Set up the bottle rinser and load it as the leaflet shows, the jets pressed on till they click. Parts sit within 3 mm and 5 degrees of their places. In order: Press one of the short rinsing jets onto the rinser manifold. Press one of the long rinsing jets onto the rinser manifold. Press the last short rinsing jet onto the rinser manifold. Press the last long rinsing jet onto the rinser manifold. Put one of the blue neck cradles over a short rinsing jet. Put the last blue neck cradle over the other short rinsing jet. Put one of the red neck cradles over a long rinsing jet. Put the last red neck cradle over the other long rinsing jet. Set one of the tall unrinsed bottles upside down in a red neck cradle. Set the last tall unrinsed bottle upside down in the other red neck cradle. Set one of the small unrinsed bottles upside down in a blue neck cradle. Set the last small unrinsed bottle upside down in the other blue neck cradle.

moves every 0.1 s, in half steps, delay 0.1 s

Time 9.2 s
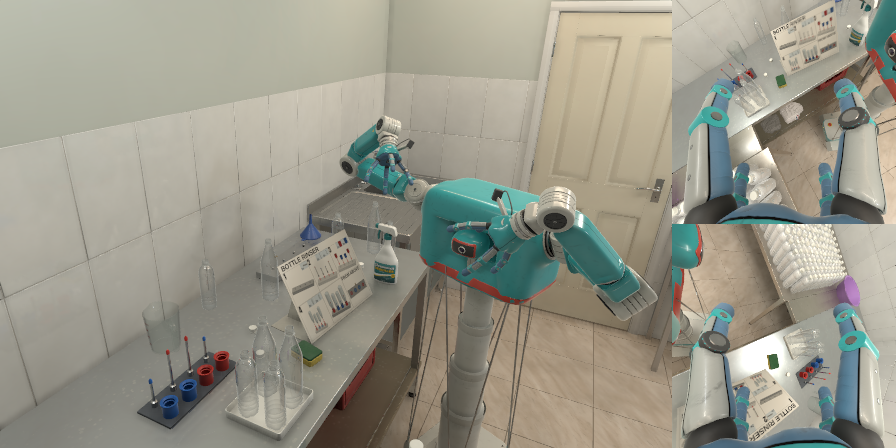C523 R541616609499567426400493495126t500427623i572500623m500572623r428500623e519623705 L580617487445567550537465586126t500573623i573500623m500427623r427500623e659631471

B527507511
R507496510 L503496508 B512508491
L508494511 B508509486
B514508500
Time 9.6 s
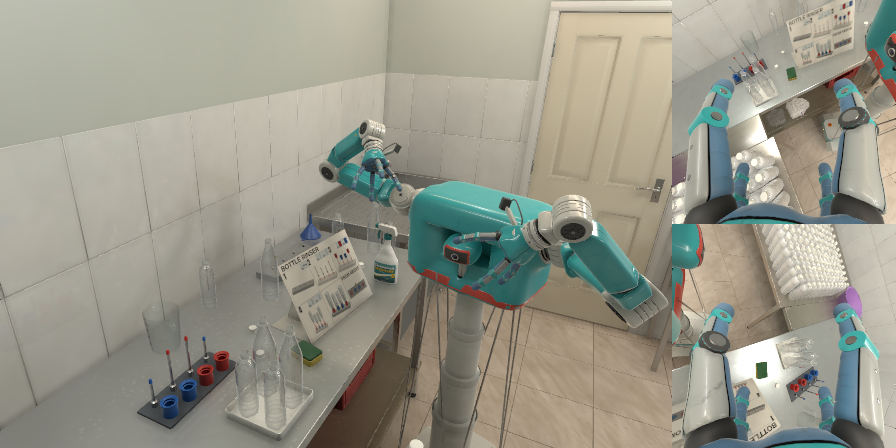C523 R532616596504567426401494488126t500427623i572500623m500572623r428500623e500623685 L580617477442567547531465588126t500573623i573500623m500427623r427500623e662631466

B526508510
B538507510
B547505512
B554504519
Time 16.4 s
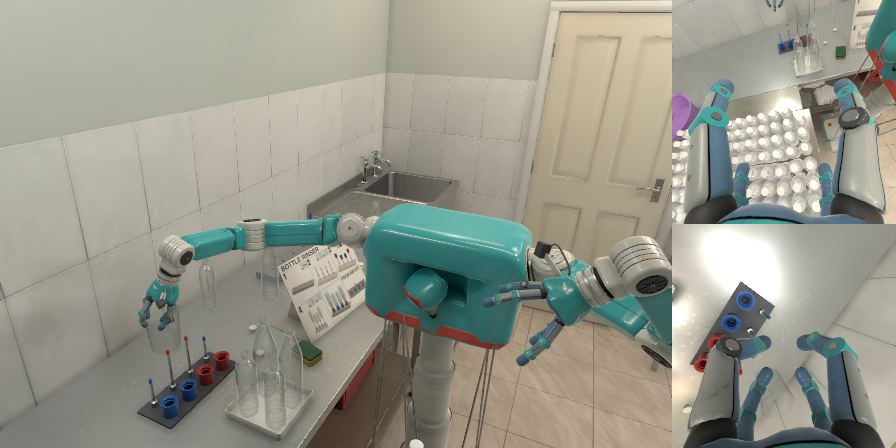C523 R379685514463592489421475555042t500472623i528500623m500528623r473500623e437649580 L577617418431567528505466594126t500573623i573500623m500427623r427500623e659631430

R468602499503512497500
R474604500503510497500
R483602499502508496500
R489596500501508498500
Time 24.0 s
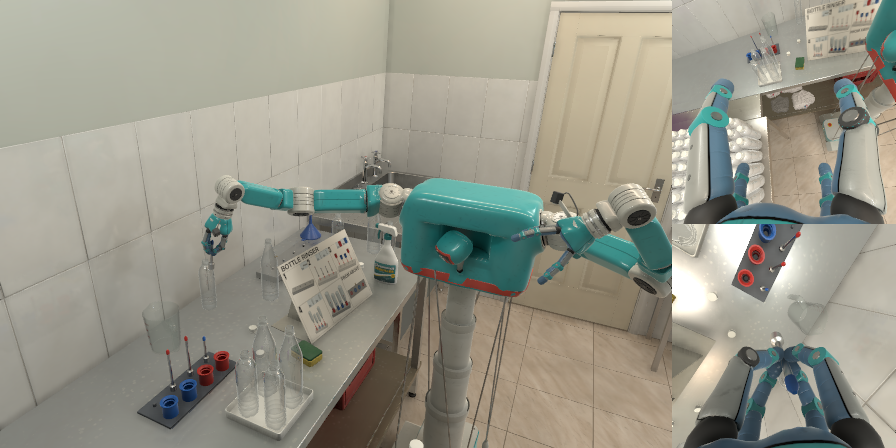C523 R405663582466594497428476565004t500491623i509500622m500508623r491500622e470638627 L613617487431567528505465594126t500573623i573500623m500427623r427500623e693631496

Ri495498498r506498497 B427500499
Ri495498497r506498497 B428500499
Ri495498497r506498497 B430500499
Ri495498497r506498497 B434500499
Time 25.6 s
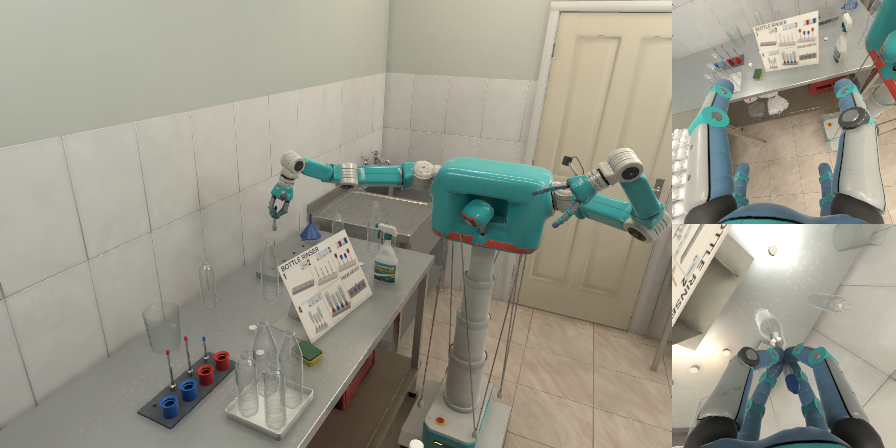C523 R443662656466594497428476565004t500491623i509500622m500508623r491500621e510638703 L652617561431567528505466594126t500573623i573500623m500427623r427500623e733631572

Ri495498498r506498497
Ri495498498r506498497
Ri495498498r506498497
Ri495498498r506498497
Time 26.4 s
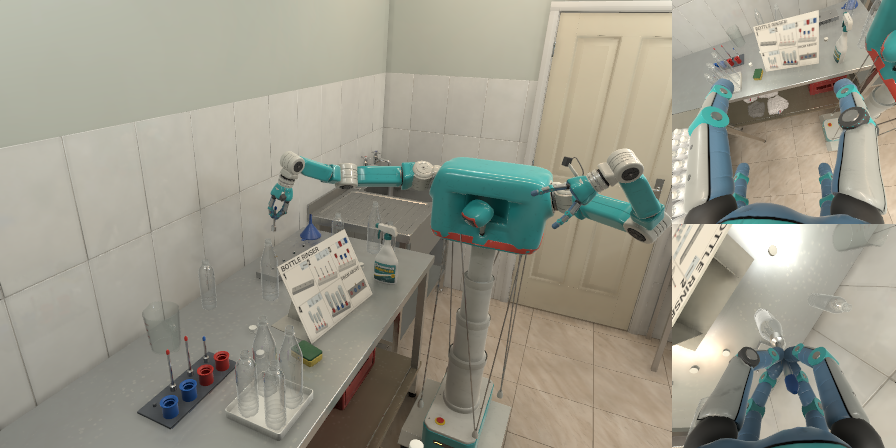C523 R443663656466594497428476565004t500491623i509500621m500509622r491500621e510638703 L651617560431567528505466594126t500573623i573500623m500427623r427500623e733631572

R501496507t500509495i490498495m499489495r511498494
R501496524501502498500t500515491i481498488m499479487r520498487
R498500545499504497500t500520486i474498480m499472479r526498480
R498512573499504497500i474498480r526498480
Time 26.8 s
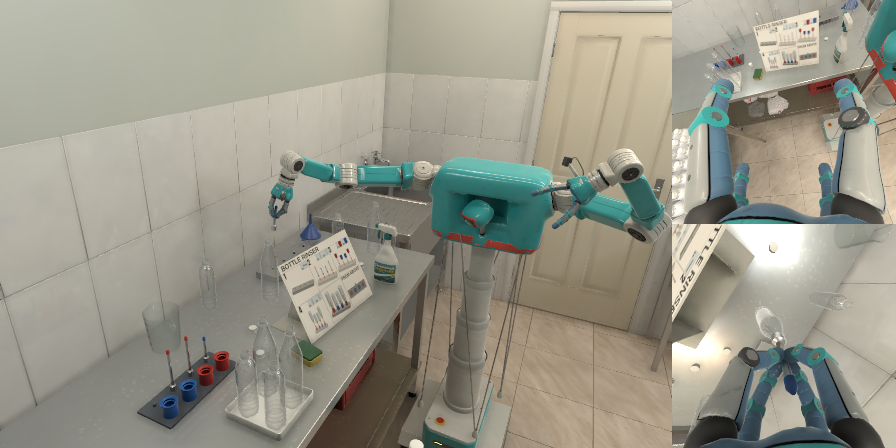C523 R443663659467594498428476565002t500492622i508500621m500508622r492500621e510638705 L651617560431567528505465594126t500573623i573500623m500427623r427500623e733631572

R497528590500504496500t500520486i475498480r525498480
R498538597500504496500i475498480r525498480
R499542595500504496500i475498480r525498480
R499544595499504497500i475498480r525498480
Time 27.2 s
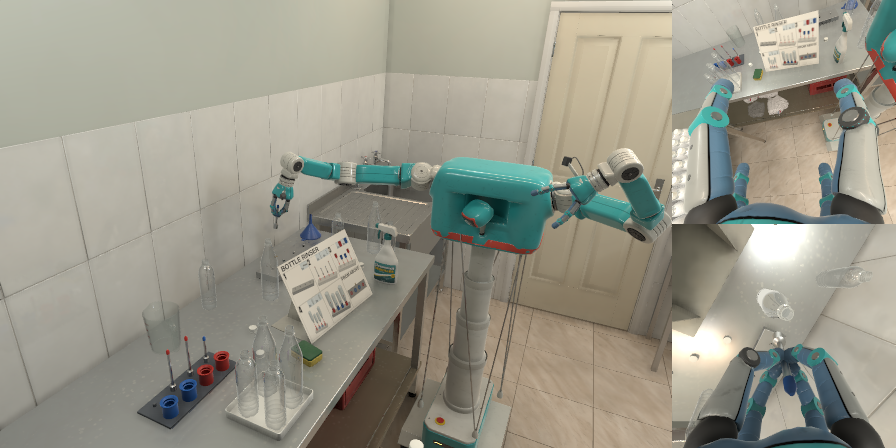C523 R443670677469595499429478567002t500492622i508500621m500507622r492500621e510641721 L651617561431567528505466594126t500573623i573500623m500427623r427500623e733631572

R497546594499504497500i475498480r525498480
R497552594500506496500i475498480r525498480
R498554592i475498481r525498481e520494565
R498558592500504496500i475498481r525498481e524492562
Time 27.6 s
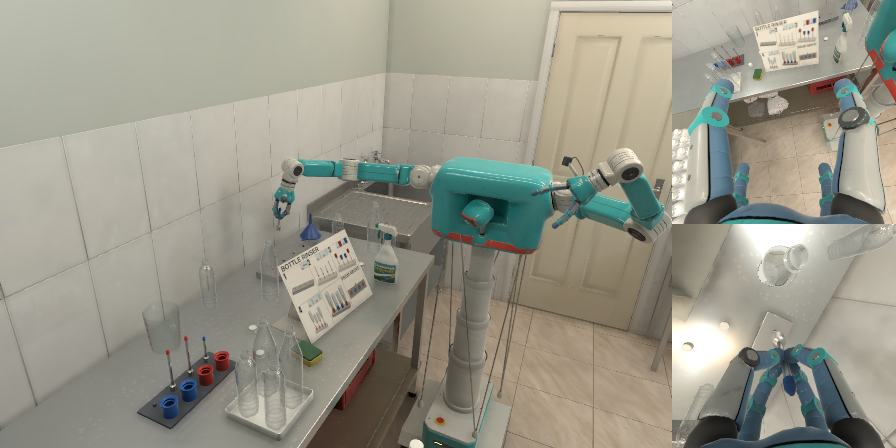C523 R442680696472596499431480570002t500492622i508500621m500507622r492500621e514641738 L651617561431567528505466594126t500573623i573500623m500427623r427500623e733631572

R500558589500504496500i475498480r525498480e521504552
R498562586501504498500i475498480r525498480
R498568586501504498500i475498481r525498481
R498570582500504496500i475498481r525498481
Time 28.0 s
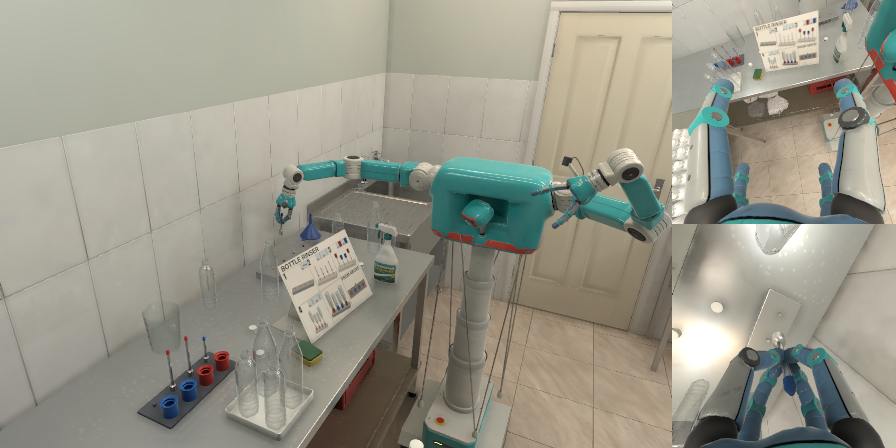C523 R442694715474596499432482571002t500492622i508500621m500507622r492500621e519642749 L651617561431567528505466594126t500573623i573500623m500427623r427500623e733631572

R499570575500504496500i475498481r525498481
R499576569501504498500i475498481r525498481
R501582564501504498500i475498481r525498481
R501584550i475498481r525498481
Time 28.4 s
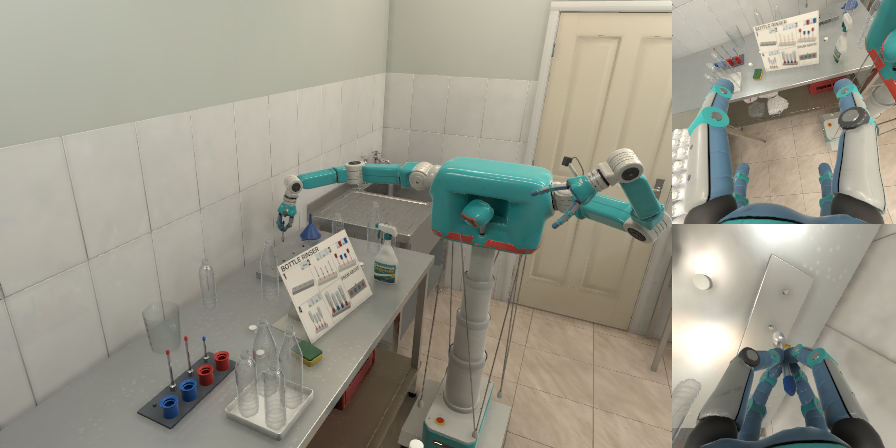C523 R441708729476597500433484573002t500492622i508500621m500507622r492500621e522649755 L651617561431567528505466594126t500573623i573500623m500427623r427500623e733631572

R500580537501502498500i475498481r525498481
R500564520i475498481r525498481
R501542507i475498481r525498481
R501518503500502500500i475498481r525498481
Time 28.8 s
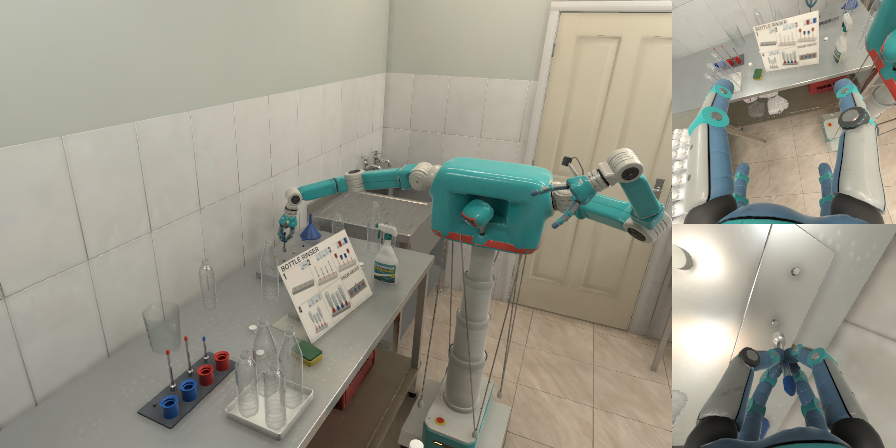C523 R441726737477597500434484574002t500492622i508500621m500507622r492500621e523659753 L651617561431567528505466594126t500573623i573500623m500427623r427500623e733631572

R502504501i475498481r525498481
Ri475498481m499473480r525498481
Ri475498481m499473480r525498481
R500498500499500497500i475498481r525498481
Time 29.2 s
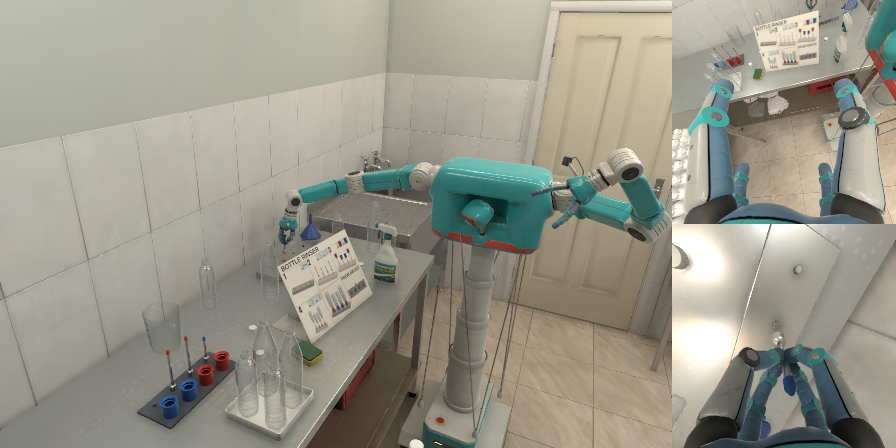C523 R441727737477597500435485574002t500492622i508500621m500507622r492500621e523661752 L651617561431567528505466594126t500573623i573500623m500427623r427500623e733631572

R496504494500500496500i475498481r525498481
R492510488499498491500i475498481r525498481
R492512488499498491500i475498481r525498481
R496510490499500493500i475498481r525498481
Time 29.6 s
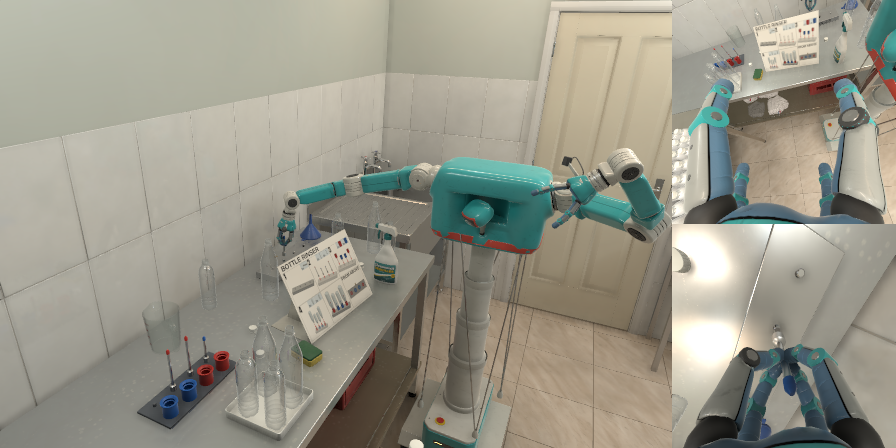C523 R440729736482598500434488574002t500492622i508500621m500507622r492500621e521662747 L651617561431567528505466594126t500573623i573500623m500427623r427500623e733631572

R500506496i475498481m499473479r525498481
Ri475498481m499473479r525498481
Ri475498481r525498481
Ri475498481r525498481
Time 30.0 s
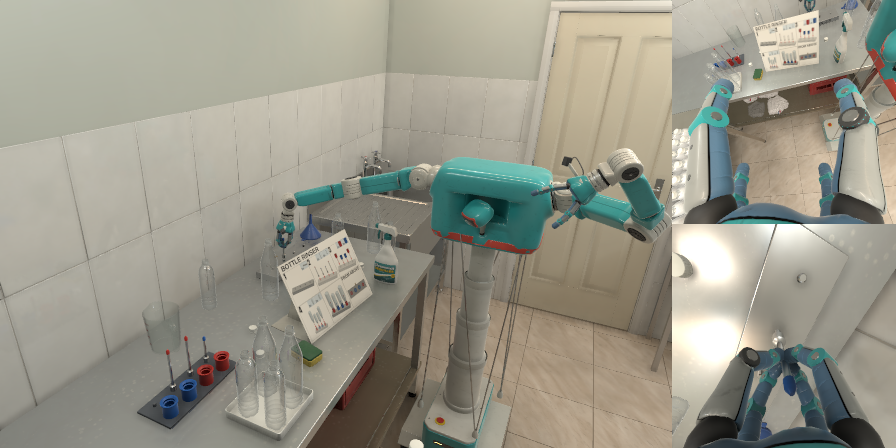C523 R440731735484599500434490574002t500492622i508500621m500507622r492500621e519663742 L651617561431567528505466594126t500573623i573500623m500427623r427500623e733631572

R500498500i475498481r525498481
R499502502i475498481r525498481
R499508502i475497481r525497481
R499512502i475497481r525497481
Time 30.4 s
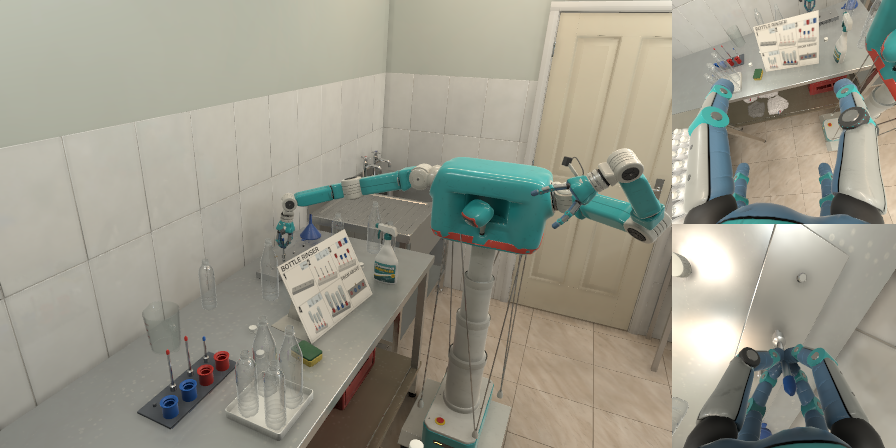C523 R440731735484599500434490574002t500492622i508500621m500507622r492500621e519663742 L651617561431567528505466594126t500573623i573500623m500427623r427500623e733631572

R499514502i475497481r525497481
R502514501i475497481r525497481
R502514501i475497481r525497481
Ri475497481m499473480r525497481
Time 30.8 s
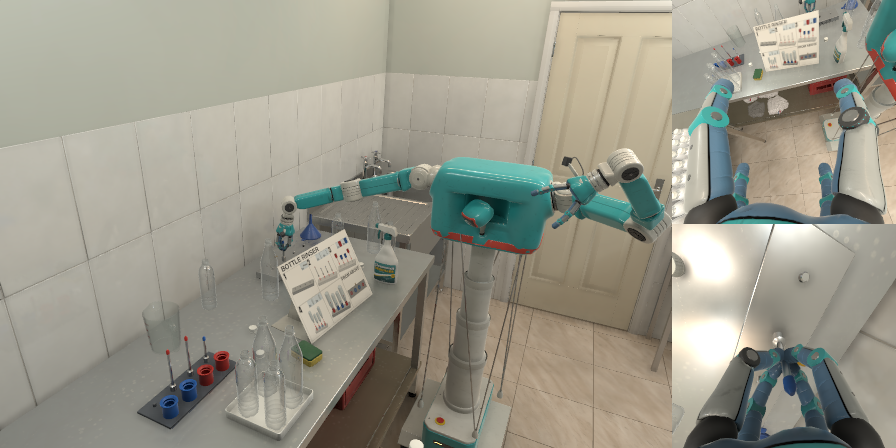C523 R440735735484599500434489574002t500492622i508500621m500507622r492500621e519665740 L651617561431567528505466594126t500573623i573500623m500427623r427500623e733631572

R500500500i475497481m499473480r525497481
Ri475497481m499473479r525497481
Ri475497481m499473479r525497481
Rt500524481i469498473m499467471r531498473
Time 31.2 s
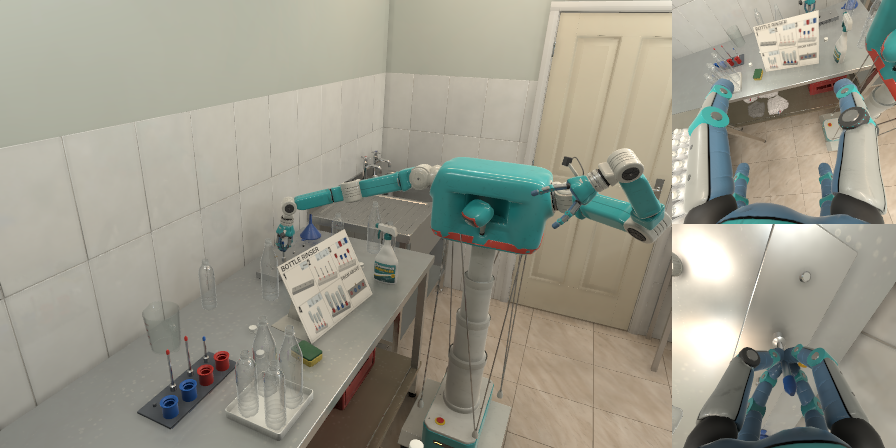C523 R439735735484599500434489574002t500492622i508500621m500507622r492500621e518666739 L651617561431567528505466594126t500573623i573500623m500427623r427500623e733631572

Rt500528476i465498465m499463463r535498466
R502500501t500528475i465498464m499463462r535498465
R502506501i465498464m499463462r535498465
R502512501i465498465m499463462r535498465
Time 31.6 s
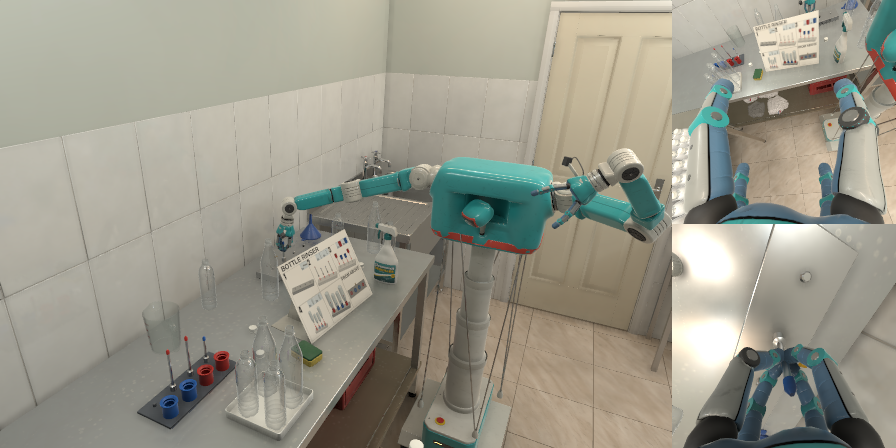C523 R440735735484599500434489574001t500493621i507500621m500507622r493500621e519666739 L651617561431567528505466594126t500573623i573500623m500427623r427500623e733631572

R502518501i465498465m499463462r535498465
R504524500t500527476i465498464m499463462r535498465
R504532500t500527477i465498465m499463462r534498466
R504534500m500463460r535500465
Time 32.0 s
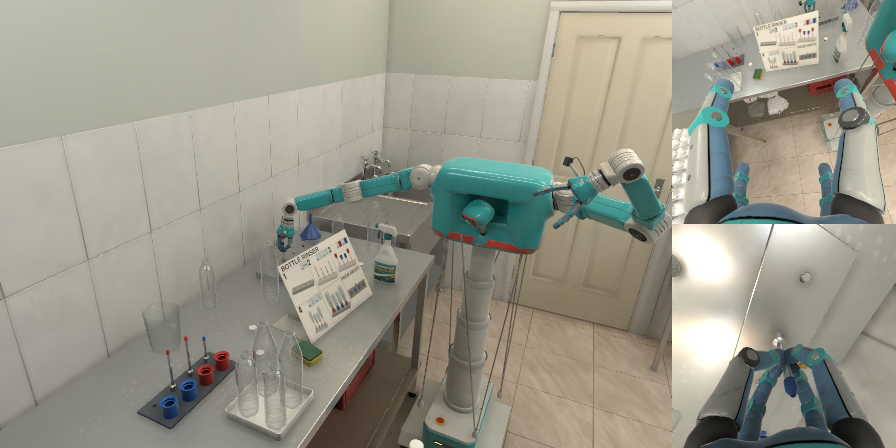C523 R440736735483598500434489574001t500493621i507500621m500507622r493500620e518666738 L652617560431567528505466594126t500573623i573500623m500427623r427500623e733631572

R504534500
hold
hold
R504524502
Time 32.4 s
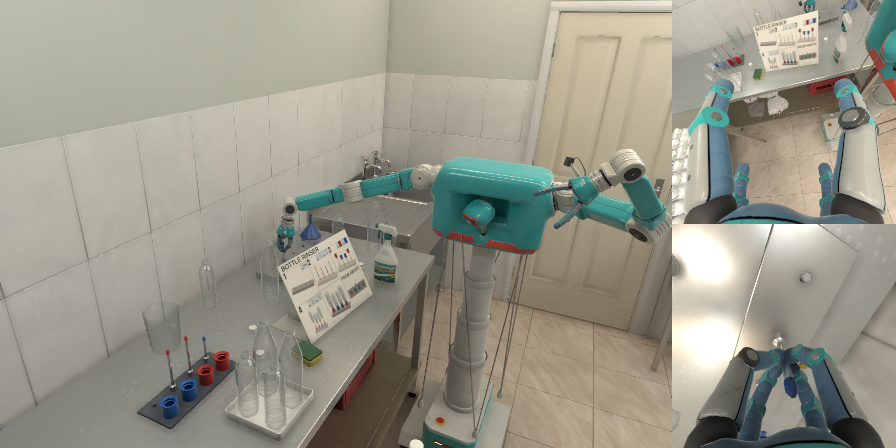C523 R440736735482598500434488574001t500493621i507500620m500507622r493500620e518666737 L653617561431567528505466594126t500573623i573500623m500427623r427500623e733631572

R502516501t500523482i469500473m500467470r530500474
R502506501t500518488i476500482m500473479r524500482
R499498502t500512493i483500489m500481487r517500490
R499494502t500509495i488500493m500486491r511500493
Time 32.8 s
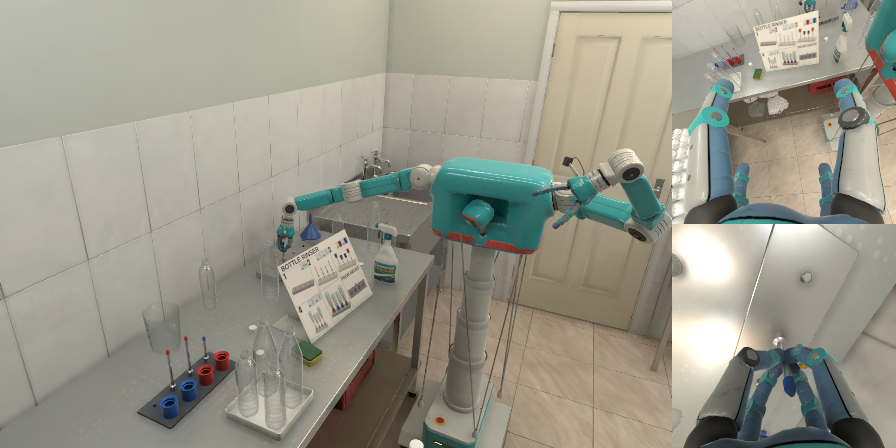C523 R440736735483599500434489574001t500492622i508500621m500507622r493500621e518666738 L652617561431567528505466594126t500573623i573500623m500427623r427500623e733631572

R499492502t500507496i491500495m500489494r509500495
R499488502t500506497i494500497m500491496r507500497
R499486502t500505498i495500498m500493497r505500498
R499486502t500504498i496500498m500494497r504500498
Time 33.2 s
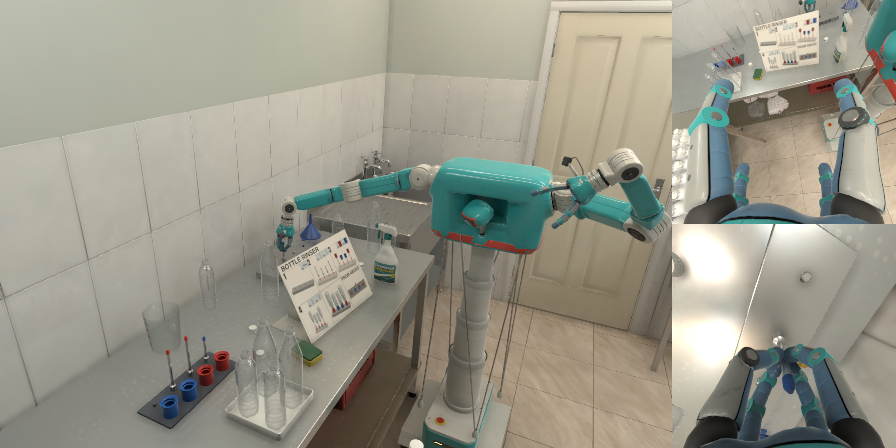C523 R440735735484599500434490574004t500491623i509500622m500508623r491500622e519666739 L651617561431567528505466594126t500573623i573500623m500427623r427500623e733631572

Rt500504498i497500498m500495497r504500498
Rt500504498i498500499m500496498r503500498
Rt500504498m500497498
R502492501t500503499i499500500m500498499r502500499
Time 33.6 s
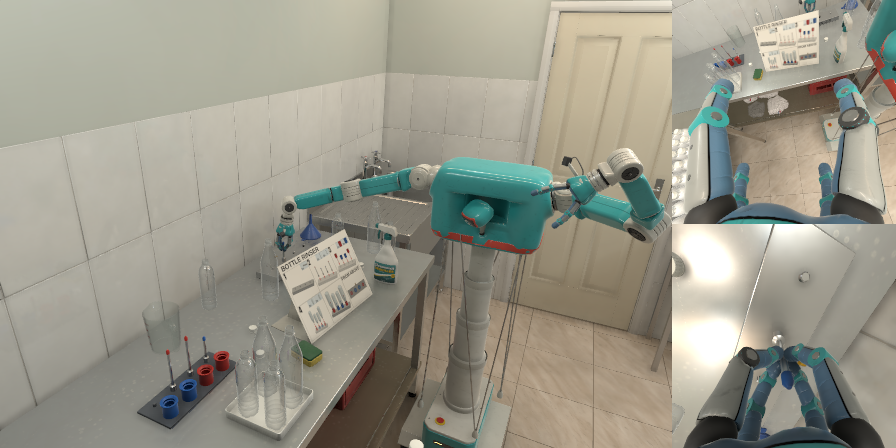C523 R439734735484599500434490574005t500490623i509500622m500508623r490500622e519665740 L651617561431567528505466594126t500573623i573500623m500427623r427500623e733631572

R502480501t500501500m500499500r501500500
R501464503t500499500i501500500m500501500r499500500
R499446502t500498500i502500500m500502500r498500500
R501430503t500497499i504500499m500503499r497500499
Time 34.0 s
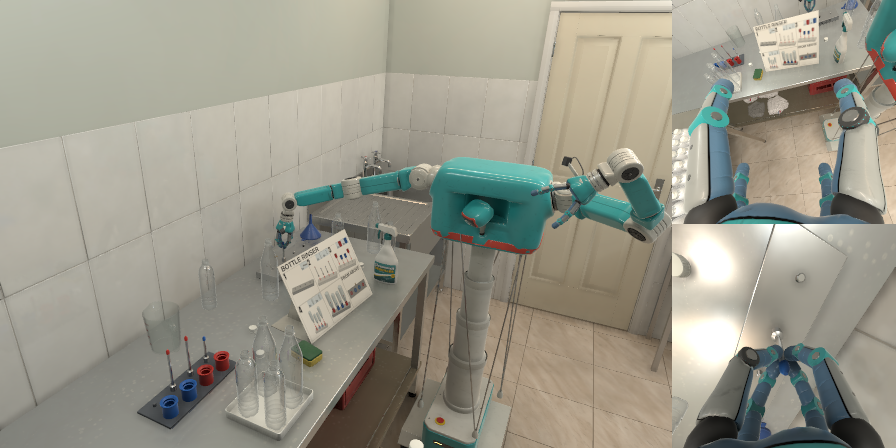C523 R439729735484599500434489574007t500488624i510500623m500509623r489500623e519663742 L651617561431567528505466594126t500573623i573500623m500427623r427500623e733631572

R501414503t500497499i504500500m500504500r496500500
R501402503t500489499i512500500m500513500r488500500e499440528
R501396503t500486500i515500501m500516501r486500501e498438521
R501396503
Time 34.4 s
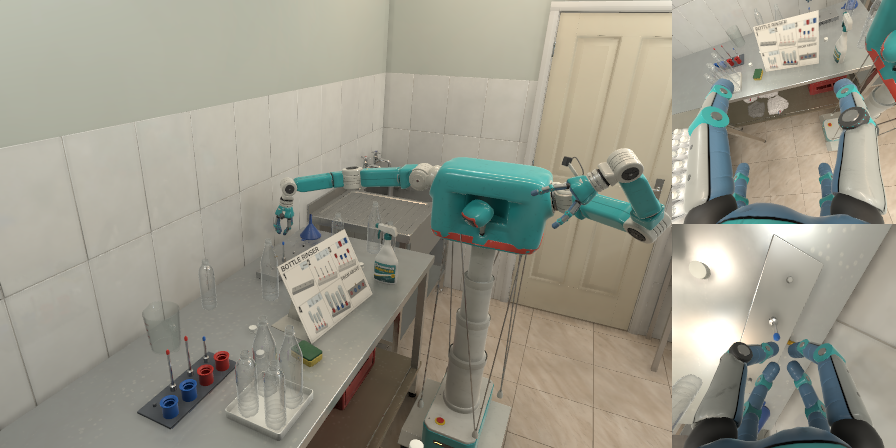C523 R439710735484599500434489574023t500480623i518500622m500517623r481500622e519654748 L651617561431567528505466594126t500573623i573500623m500427623r427500623e733631572

R499398502m500508500
R499400502r497500500
R501416503
R501436503
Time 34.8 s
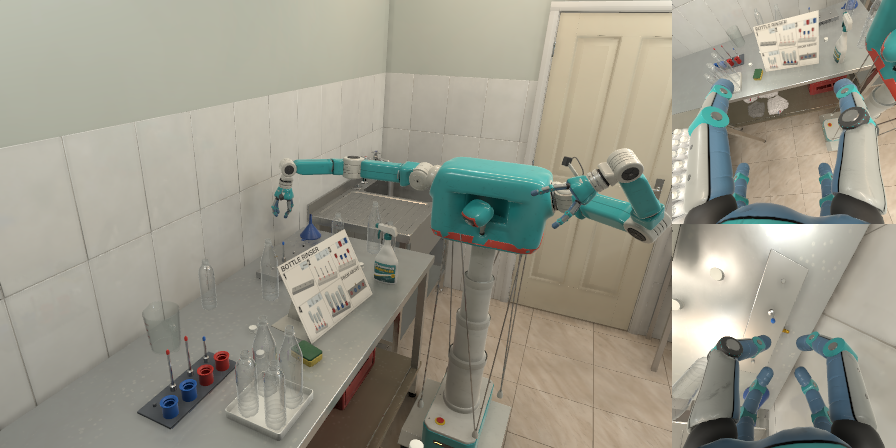C523 R439689735484599500434489574041t500472623i527500623m500527623r473500623e519642750 L651617561431567528505466594126t500573623i573500623m500427623r427500623e733631572

R501464503
hold
R501498503
hold
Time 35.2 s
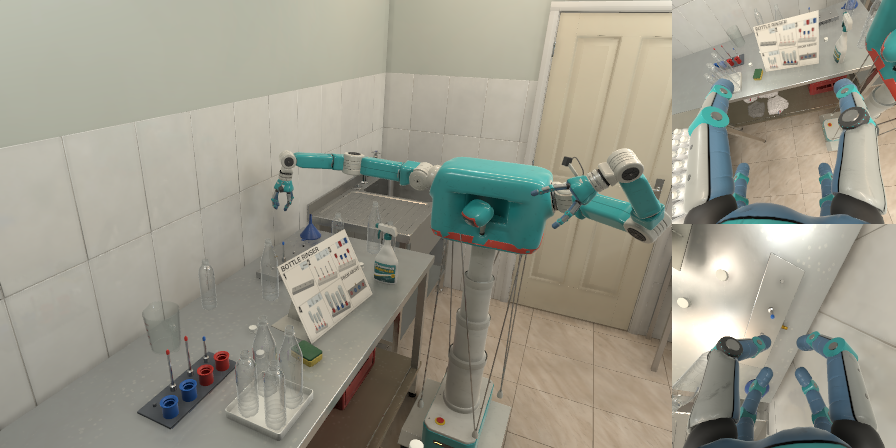C523 R439683735484599500434489574042t500472623i527500623m500527623r473500623e519638749 L651617561431567528505466594126t500573623i573500623m500427623r427500623e733631572

hold
hold
hold
R499500502
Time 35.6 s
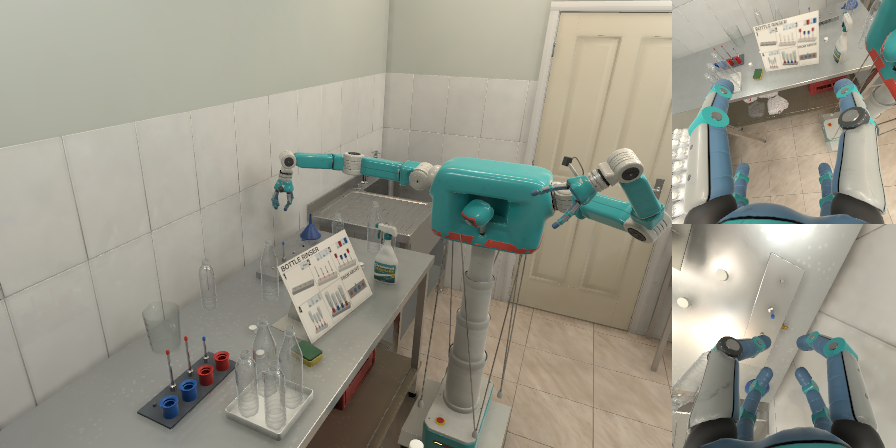C523 R440683735484599500434489574042t500472623i527500623m500527623r473500623e519638749 L651617561431567528505466594126t500573623i573500623m500427623r427500623e733631572

hold
hold
R502498501
hold
